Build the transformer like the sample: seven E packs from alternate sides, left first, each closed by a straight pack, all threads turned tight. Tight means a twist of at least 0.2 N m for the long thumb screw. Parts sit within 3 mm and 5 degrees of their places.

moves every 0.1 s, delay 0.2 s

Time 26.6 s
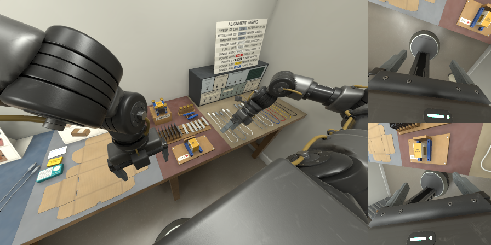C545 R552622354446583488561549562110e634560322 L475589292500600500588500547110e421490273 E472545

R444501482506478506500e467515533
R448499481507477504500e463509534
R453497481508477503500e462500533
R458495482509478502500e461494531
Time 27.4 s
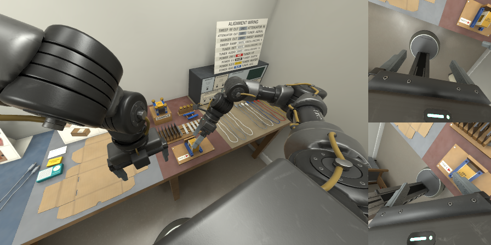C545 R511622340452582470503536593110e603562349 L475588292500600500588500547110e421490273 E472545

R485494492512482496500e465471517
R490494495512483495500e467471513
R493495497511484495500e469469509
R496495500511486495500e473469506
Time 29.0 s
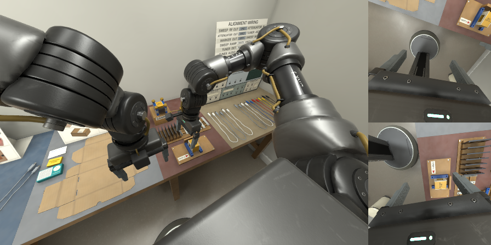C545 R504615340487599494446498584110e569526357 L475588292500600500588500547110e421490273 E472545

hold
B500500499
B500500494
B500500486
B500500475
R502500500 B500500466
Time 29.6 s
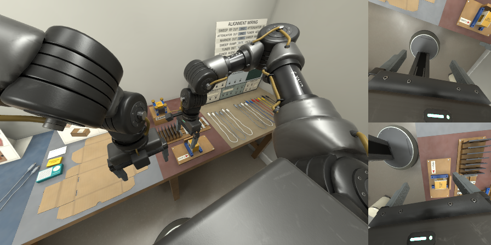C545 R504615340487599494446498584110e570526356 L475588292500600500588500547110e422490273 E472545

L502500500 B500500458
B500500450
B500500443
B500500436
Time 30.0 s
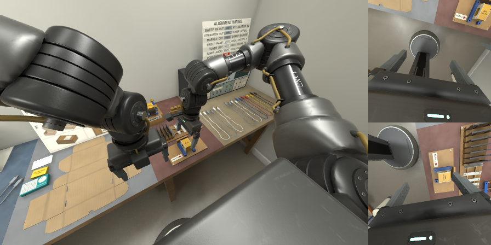C545 R504615340487599494446498584110e572526355 L475588292500600500588500547110e423490274 E472545

R501500500 L501500500 B500500431
B500500425
B500500423
B500500420
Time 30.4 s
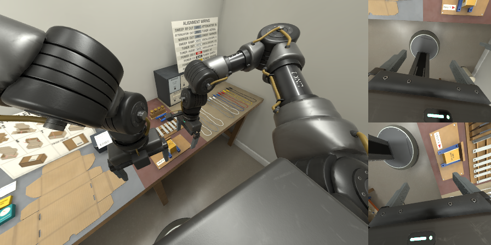C545 R504615340487599494446498584110e574526355 L475589292500600500588500547110e424490275 E472545

R500499499 B500500417
B500500416
B500500418
B500500418
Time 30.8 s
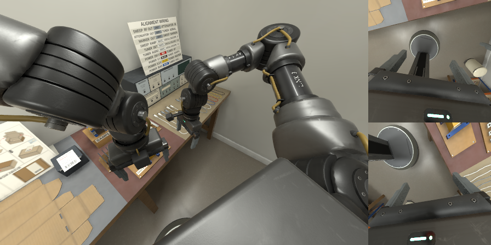C545 R504615340487599494446498584110e574526354 L475589292500600500588500547110e423490275 E472545

B500500421
B500500424
B500500429
B500500434
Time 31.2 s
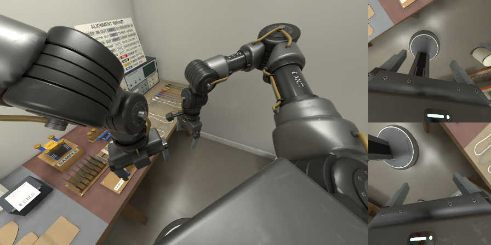C545 R504615340487599494446498584110e573526355 L475589292500600500588500547110e423490275 E472545

B500500441
B500500448
B500500456
B500500464
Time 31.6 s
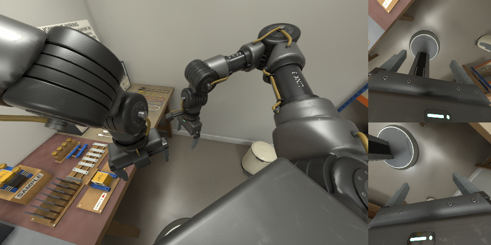C545 R504615340487599494446498584110e572526355 L475589292500600500588500547110e422490274 E472545

B500500473
R498500500 B500500482
L498500499 B500500491
B505500498
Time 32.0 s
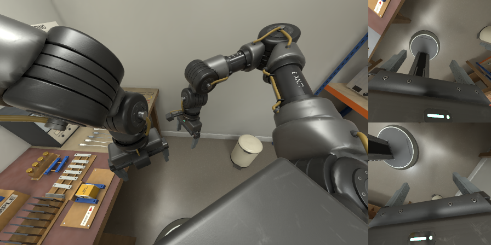C545 R504615340487599494446498584110e570526356 L475588292500600500588500547110e422490273 E472545

B516500500
B531500500
R498502504500500499500 B544500500
B554500500
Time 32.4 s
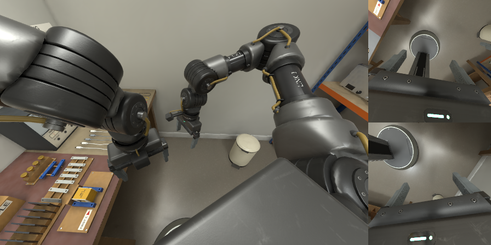C545 R504614341486599495446497584110e567526360 L475588293500600501588500547110e420490277 E472545

B559500500
R499500500 B561500500
B558500500
B553500500
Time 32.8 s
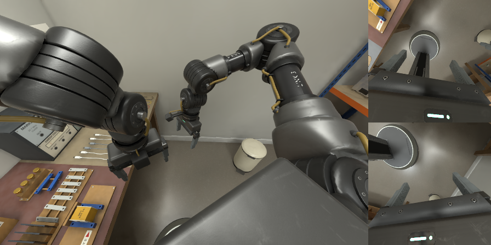C545 R504615340487599495446498584110e567526359 L475589292500600500588500547110e420490275 E472545

B543500500
B531500500
B516500500
hold
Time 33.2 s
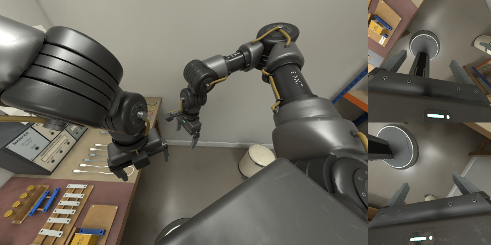C545 R504615339488599494446498584110e569525356 L475589292500600500588500547110e421490273 E472545

B500500500
B501500500
B503500500
B504500500
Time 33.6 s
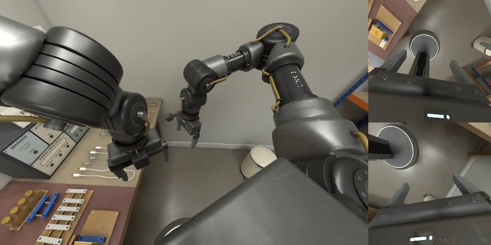C545 R504615340487599495446497584110e568526358 L475588292500600500588500547110e421490274 E472545

B505500500
B506500500
B507500500
B507500500
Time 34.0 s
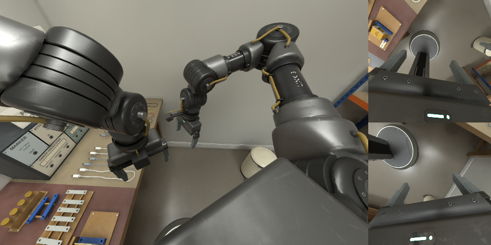C545 R504615340487599494446498584110e569526356 L475589292500600500588500547110e422490272 E472545

B508500500
B508500500
B509500500
B510500500
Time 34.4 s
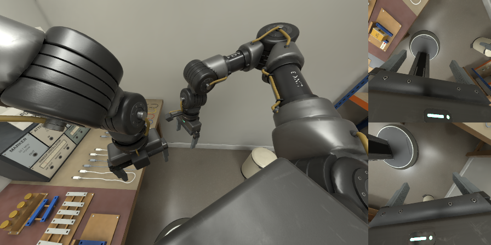C545 R504615340487599495446498584110e568526357 L475589292500600500588500547110e421490273 E472545

B510500500
B510500500
B511500500
B511500500
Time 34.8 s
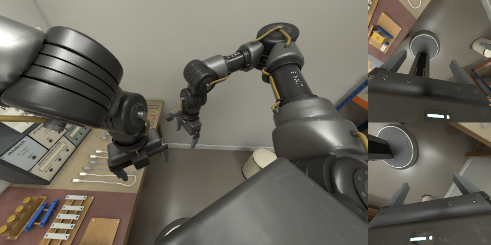C545 R504615340487599495446498584110e568526357 L475589292500600500588500547110e421490273 E472545

B511500500
B511500500
B511500499
B511500499
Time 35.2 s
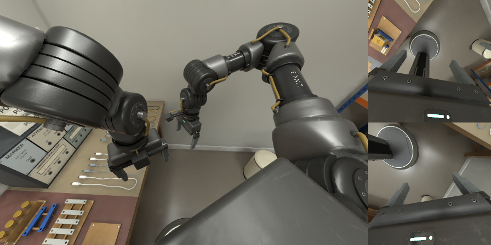C545 R504615340487599495446498584110e568526357 L475589292500600500588500547110e421490273 E472545

B511500500
B510500500
B509500500
B509500500
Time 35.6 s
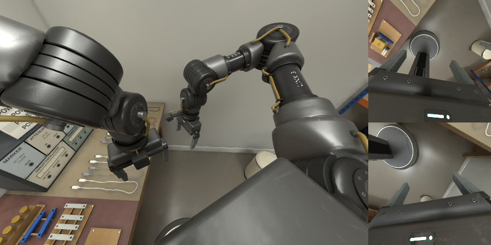C545 R504615340487599495446498584110e568526357 L475589292500600500588500547110e421490273 E472545

B509500500
B509500500
B508500500
B507500500
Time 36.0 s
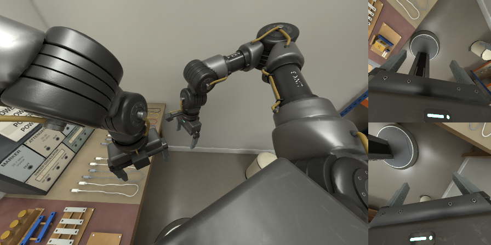C545 R504615340487599495446498584110e568526357 L475589292500600500588500547110e421490273 E472545

B506500500
B505500500
B504500500
B503500500
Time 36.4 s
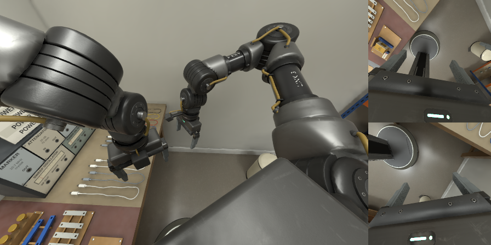C545 R504615340487599495446498584110e569526357 L475589292500600500588500547110e421490273 E472545

B502500500
B502500500
hold
hold
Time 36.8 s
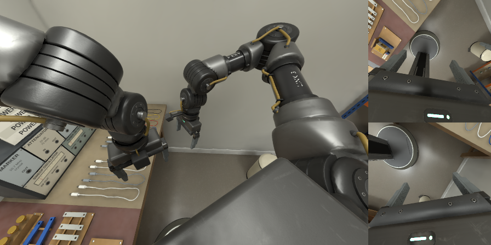C545 R504615340487599495446498584110e569526356 L475589292500600500588500547110e421490273 E472545

hold
hold
hold
hold
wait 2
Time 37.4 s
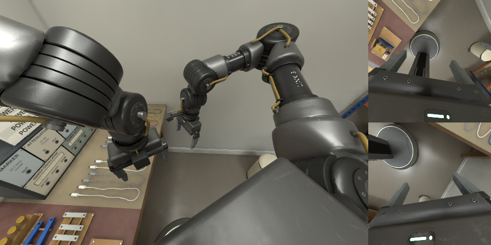C545 R504615340487599495446498584110e569526356 L475589292500600500588500547110e421490273 E472545

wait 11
B500500505
B500500513
B500500522
B500500531
R498500499 B500500540
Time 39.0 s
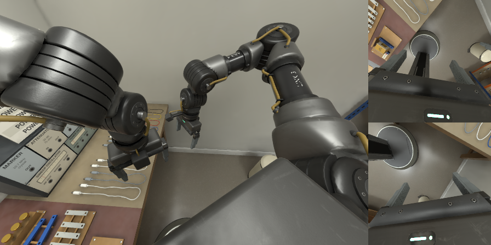C545 R504615340487599495446498584110e568526356 L475589292500600500588500547110e421490273 E472545

L498500499 B500500548
B500500556
R499499500 B500500563
B500500567
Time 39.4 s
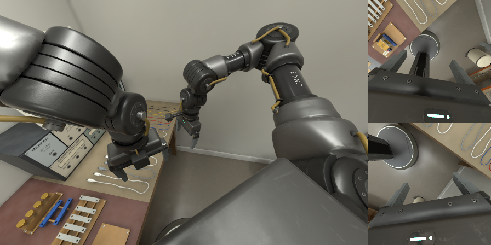C545 R503615340487599495446498584110e568526356 L475589292500600500588500547110e421490273 E472545

B500500572
B500500576
R499500499 B500500579
B500500583
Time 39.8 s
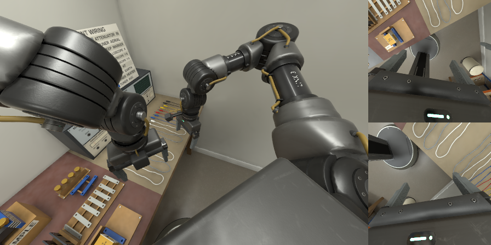C545 R503615340487599495446498584110e568525356 L475589292500600500588500547110e421490273 E472545

B500500585
B500500583
B500500583
B500500581
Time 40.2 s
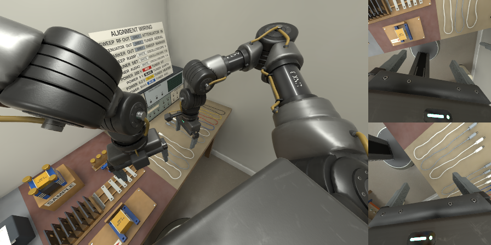C545 R503615340487599495446498584110e568526356 L475589292500600500588500547110e421490273 E472545

B500500578
B500500573
R501500500 B500500569
B500500562
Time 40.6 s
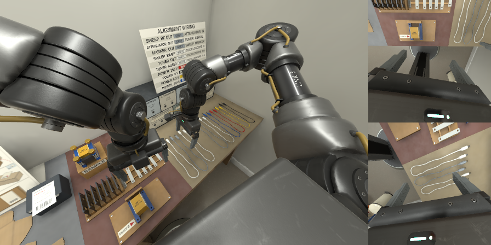C545 R503615340487599495446498584110e568526356 L475589292500600500588500547110e421490273 E472545

B500500556
B500500549
B500500541
B500500532
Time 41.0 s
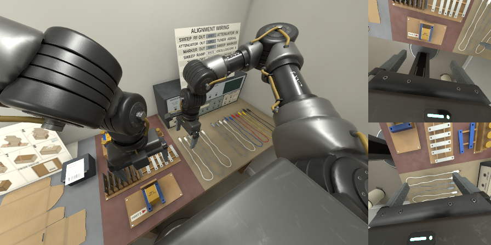C545 R503615340487599495446498584110e568526357 L475589292500600500588500547110e421490273 E472545

R501500500 B500500524
B500500514
R502500500 L502500500
hold
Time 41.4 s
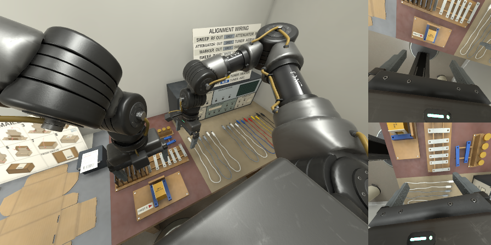C545 R504615340487599495446498584110e569526357 L475589292500600500588500547110e421490273 E472545

hold
hold
hold
hold
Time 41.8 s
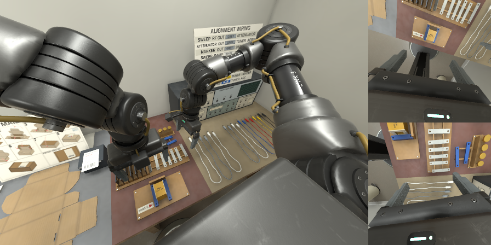C545 R504615340487599495446498584110e568526356 L475589292500600500588500547110e421490273 E472545

E510504
E535513
E564524
E584531
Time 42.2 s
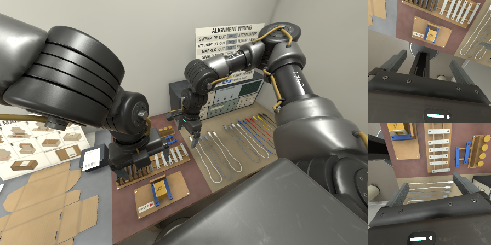C546 R508615340487599495450498586110e574525354 L477588293500600500590500543110e423489276 E474546

E583530
E560522
hold
hold
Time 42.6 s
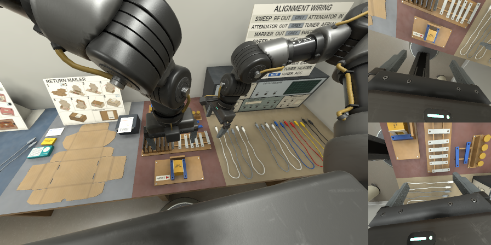C553 R543613334486599500480498598110e610523326 L499586300500600500599500512110e442487301 E493553

hold
hold
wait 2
R501511502500501499500 L497504503500492499500
R503524506500502498500 L494508506500481498500
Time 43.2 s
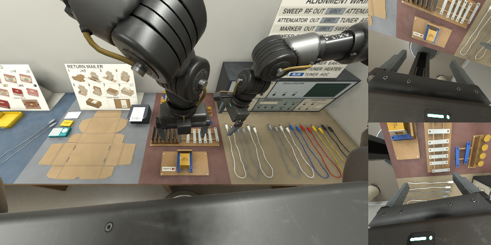C554 R548612332486599500485498599110e614523321 L502586300500600500600500507110e445487304 E496554

R505541511499504496500 L489514511499468496500
R507554515499506494500 L485519516498458494500
R508562516500506494500e483538516 L483522518497452493500e470522517
R508560517500506494500e483537513 L483522518496450493500e470523514
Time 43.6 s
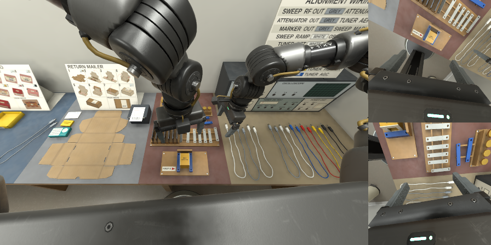C554 R549625336490600500489499599110e609534327 L499590303504600500591496540110e438493310 E496554

R510552518500505495500e485534510 L483522516494449494500e468525514
R510541518501504496500e489527506 L484521516493449494500e468527512
R508528517 L484521517492449493500e466528510
R506516513501501499500 L484522518491450493500e466528508
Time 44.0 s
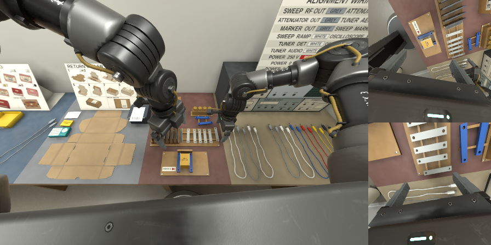C554 R553649343499600499497501600110e603548331 L492600311514599500540495592110e425504315 E496554

R503507507 L483522518489449494500e466529506
R500502502 L483522517488449494500e466529503
R500499500500500500500 L483521517487451493500
L484521517486452493500
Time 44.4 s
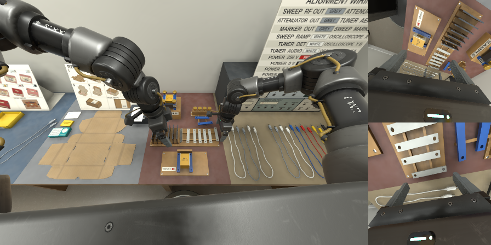C554 R555655347500600500498500600110e603551331 L485609318524597499466509594110e410516318 E496554

L483522518485451494500
L483522517483451494500e471529495
L484521517482452494500e472527493
L484521518481452494500e473529492
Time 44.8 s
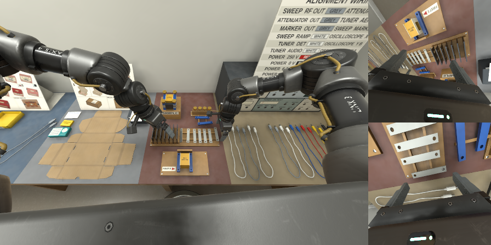C554 R555655347500600500498500600110e603550331 L478618326534594500416530545110e397529317 E496554

L484521517480453494500e475530491
L483521517479453493500e477530489
L483521518478454493500e478529488
L483521518477456493500e481527489
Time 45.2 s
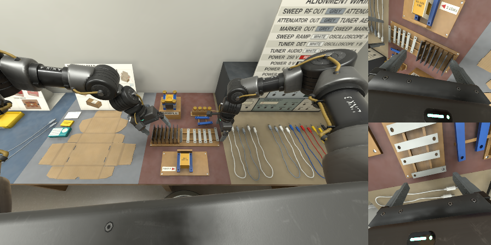C554 R555655347500600500498500600110e603551331 L471628333543590499414541469110e386543313 E496554

R500500500 L485521516475456494500
L486521515475458494500
L488520512478464494500
L491515510482471495500
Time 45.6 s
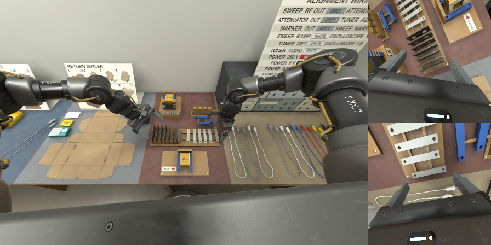C554 R555655347500600500498500600110e602551331 L464637341552586499458525413110e379554309 E496554

L494511507486479497500
L496507504491486498500
L499503502496493499500
L500501500
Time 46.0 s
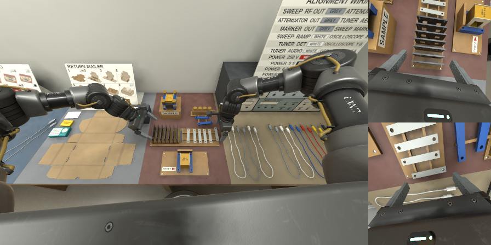C554 R555655347500600500498500600110e603550331 L461643345557582500495503400110e377561306 E496554

hold
hold
L500510499
L500518499
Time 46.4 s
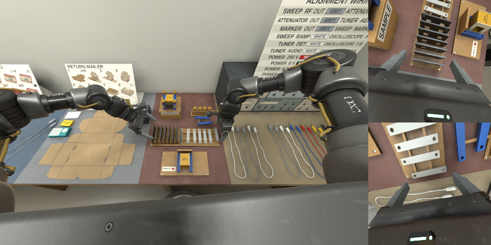C554 R555655347500600500498500600110e603551331 L460643345558582500500500400110e377561306 E496554

L500520499
L500515500500500500474e504505502
L500508499e502501501
hold
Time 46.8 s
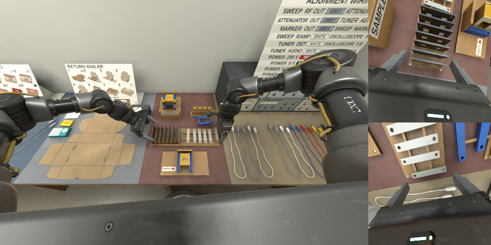C554 R555655347500600500498500600110e603551331 L460651344558582500499500400110e379566306 E496554

hold
L500498500
L500491500
L500482500
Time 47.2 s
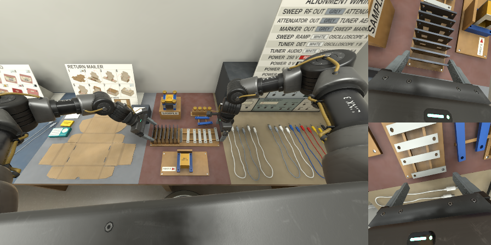C554 R555655347500600500498500600110e602551331 L460651344558582500499500400095e379566307 E496554

L500472500
L500466497501502500500
L497470486508512498500
L495479474517524497500
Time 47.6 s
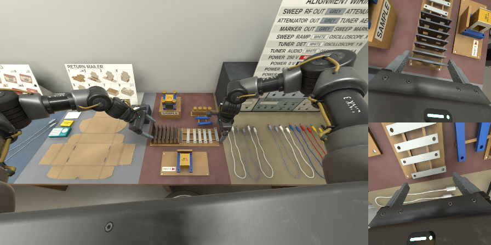C554 R555655347500600500498500600110e602551331 L460641344557582500498501400095e376560306 E496554

L496487468524533495500
L500491467529537495500e481495481
L504495468531539494500e485499484
L507498471532539494500e489501488
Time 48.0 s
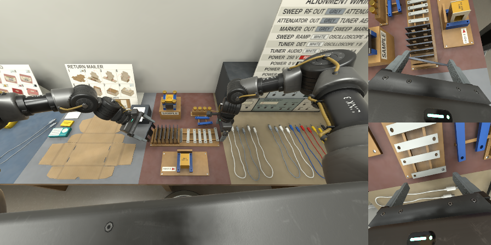C554 R555655347500600500498500600110e603551331 L459634332562578500458533415095e368556298 E496554

L508501474533538494500
L508503475534538495500
L508504477535537495500
L509508478535536494500
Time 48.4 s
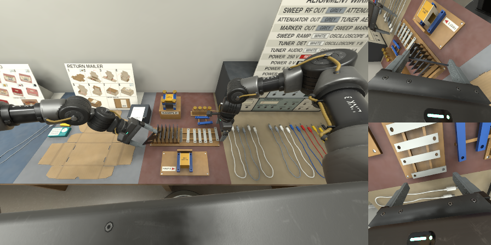C554 R555655347500600500498500600110e603550331 L462634321568573500429566474095e364557293 E496554

L510511481536535494500
L511514483538534494500e500517495
L512518485538534494500e502517498
L513521486538533494500e506520501
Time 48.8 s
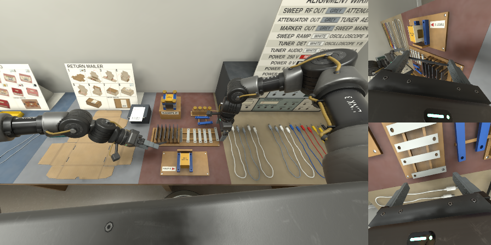C554 R555655347500600500498500600110e603550331 L466639312574567500441566546095e363564290 E496554

L514524487539532494500
L514525488538530495500
L514527489533525496500
L514528491527519496500
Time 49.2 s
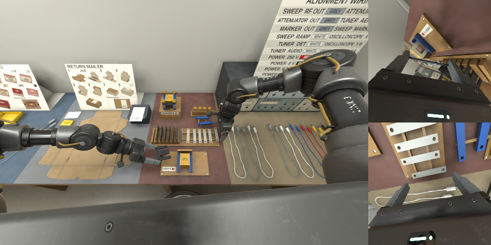C554 R555655347500600500498500600110e603551331 L472649307579561499479529593095e365574291 E496554

L511523493518512497500
L507517495510507498500
L504509498504503499500
L502504499502501500500
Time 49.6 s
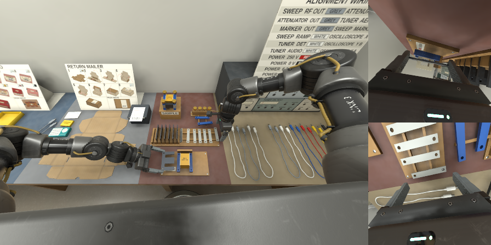C554 R555655347500600500498500600110e602551331 L477659304582558500500501600095e369583291 E496554

hold
hold
hold
R500509500 L506500500
